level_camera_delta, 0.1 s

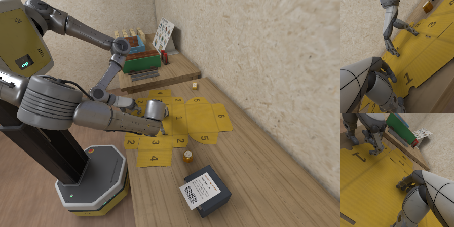R -76 599 587, 11 99 5, 0 -5 100, 104, tips 9 -11 132, 25 108 136, 6 113 135, -11 113 131. L -245 602 673, 19 95 24, -98 21 -3, 24, tips 15 -22 123, 17 -77 124, 6 -47 80, -11 -43 72. Base. Camera 614, -4 67 74, 100 6 0

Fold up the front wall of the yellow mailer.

R499517499498500501486t501506501i499490502m500500500r500500500 L504499501500500500485t502490498i500499501r500500500 B500500500
